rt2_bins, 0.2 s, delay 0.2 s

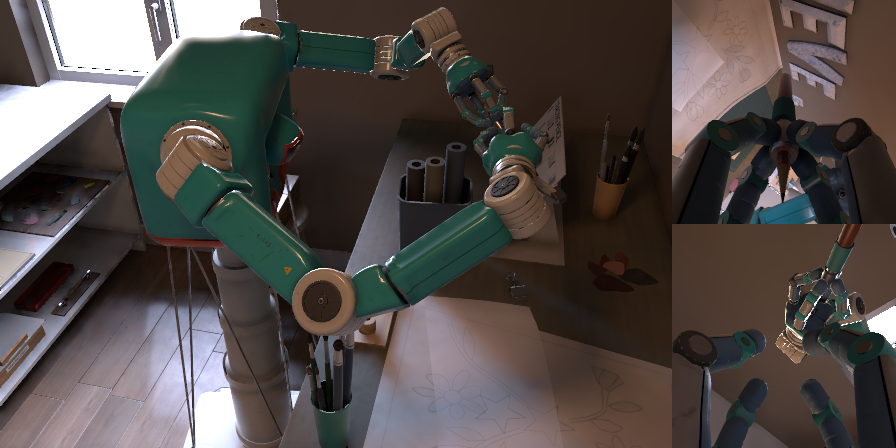R 538 -200 544, 9 100 0, -98 9 -18, 36, tips 0 -25 123, 25 0 123, 0 25 123, -25 0 123. L 539 -43 488, 51 -66 -55, 86 35 38, 11, tips 0 12 122, 12 0 122, 0 -12 123, -12 0 122. Base. Camera 352 -1133 1031, -9 81 -59, 100 8 -4

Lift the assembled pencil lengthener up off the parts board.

0 127 142 129 128 134 133 182 128 128 128 128 128 128 128 128 128 128 128 128 125 142 138 70 194 121 255 128 128 128 128 128 128 128 128 128 128 128 128 128 128 128
